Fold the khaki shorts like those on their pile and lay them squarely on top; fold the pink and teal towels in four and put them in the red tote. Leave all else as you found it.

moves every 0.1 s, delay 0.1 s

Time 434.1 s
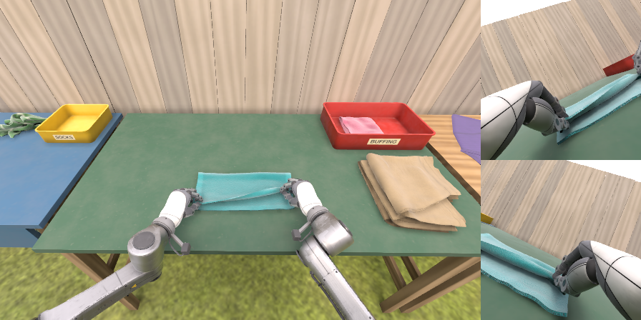C543 R542653374470573561493434575000t519550632i526557635m507561637r489553632e587645243 L467653365532573560491566425000t517457635i523443636m509445637r488449631e387630254 E500543

Rt497486502i500510500m500508498r500514500 Lt505463482
R500498500t496476503i499516501m500512499r500517500 Lt505463482
R500497500499500500500t495474503i499515500m500513499 Lt505463482
R500497500t497485501i499511500m500508500r500509500 Lt505463482
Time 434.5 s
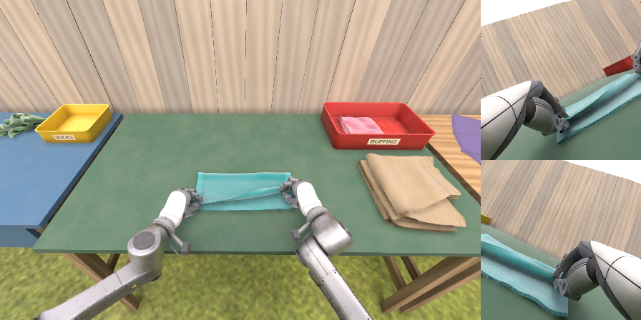C543 R542653374470573562494434575018t516535634i525569635m506570635r489568632e586646243 L467653365532573560491566425000t517457635i523443636m509445637r488449631e387630254 E500543

R500498500498500500500t499495500i500504500m500503500r500506500 Lt505463482
R500498500497500500500t500499500 Lt505463482
R500498500497500500500e512496508 Lt505463482
R500498499497500499500e511496507 Lt505463482
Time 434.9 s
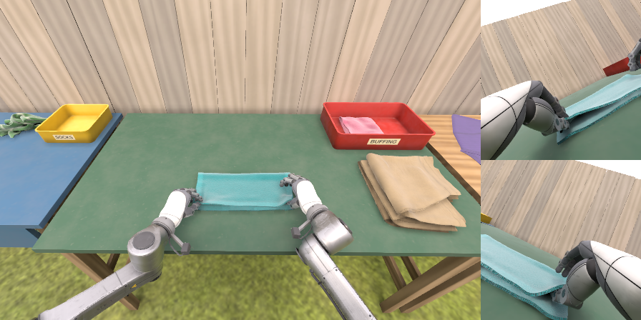C543 R542653375470575559494436577033t515526634i525575635m506575635r488576632e589645245 L467653365532573560491566425000t517457635i523443636m509445637r488449631e387630254 E500543

R501497498 Lt505463482
R500496498498500500500 Lt505463482
R500497497497500500500t500501500 Lt505463482
R499497497497500500500 Lt505463482
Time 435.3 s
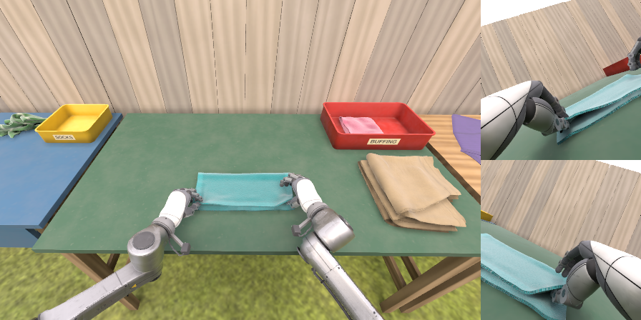C543 R542652374471577556494440580033t515526634i525575635m506575635r488576632e592644246 L467653365532573560491566425000t517457635i523443636m509445637r488449631e387630254 E500543

R500497497497500500500 Lt505463482
R500498496497500500500 Lt505463482
R500499496 Lt505463482
R500499497 Lt505463482
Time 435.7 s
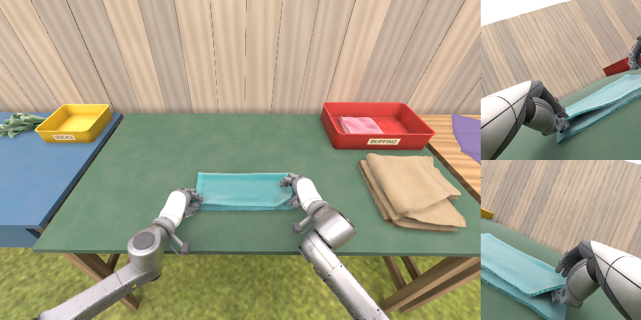C543 R542651373471579553494443582032t515527634i525575635m506575635r488576632e594643247 L467653365532573560491566425000t517457635i523443636m509445637r488449631e387630254 E500543

Lt505463482
Lt505463482
Lt505463482
R501499499500499500500 L500499498t505463482
R503499497499499499500 L500500496t505463482
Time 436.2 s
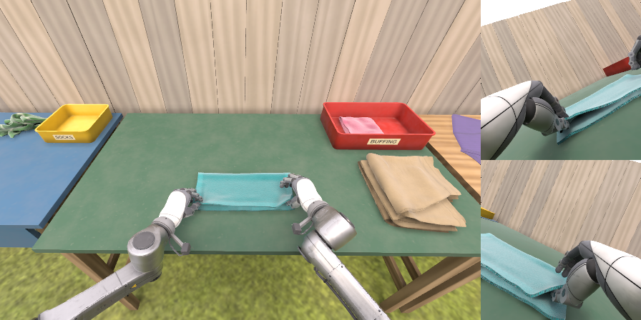C543 R542651372471580553493443582032t515527634i525575635m506575635r488576632e594643247 L467653365532573560491566425000t517457635i523443636m509445637r488449631e387630254 E500543

R504499495 L499500495500499499500t505463482
R503499492 L499500494t505463482
R502499492 L499499495t505463482
R501499495 Lt505463482
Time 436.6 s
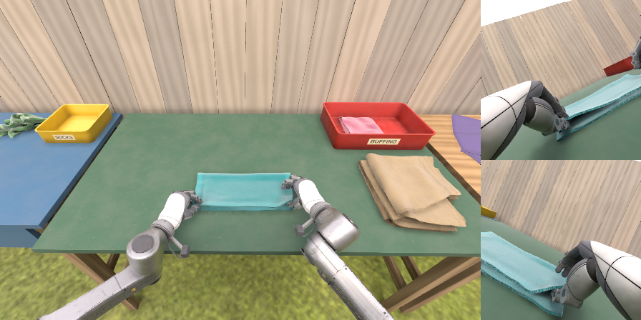C543 R543651370471580552493444582032t515527634i525575635m506575635r488576632e596642245 L467653363532573561492566425000t517457635i523443636m509445637r488449631e387630252 E500543

Lt505463482
R500499499 Lt505463482
Lt505463482
Lt505463482
R501499498t500498500i500501500m500501500r500501500 Lt504466484i498518492m497511494r500498501
